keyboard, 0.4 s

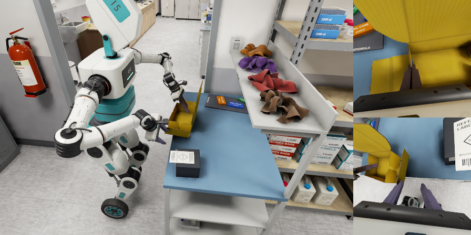R -47 738 849, 34 81 47, -16 55 -82, 60. L 93 780 1168, 49 86 -12, -24 0 -97, 2. Base. Camera 1621, 1 58 81, 100 -2 0

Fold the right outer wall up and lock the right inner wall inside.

R> d50 r15 w47 i9 q6 l2 L> x2
